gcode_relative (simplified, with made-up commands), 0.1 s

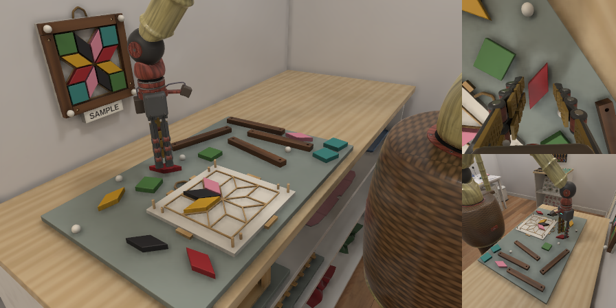R 687 189 62, 0 0 -100, 85 -53 0, 44. Base. Camera 17 668 477, 59 -66 -46, -76 -65 -4

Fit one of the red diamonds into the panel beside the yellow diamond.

G91 G1 X0.1 Y-0.2 Z-5.2
